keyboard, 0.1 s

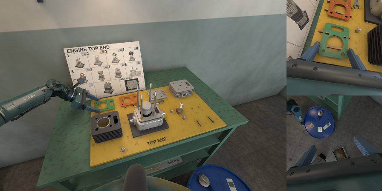R 693 327 220, -24 96 13, 46 0 89, 110. L -251 476 467, 67 71 21, 29 1 -96, 81. Base. Head -3 41. Camera 510, 0 66 75, 100 0 0

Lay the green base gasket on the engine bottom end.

L> r1 x9
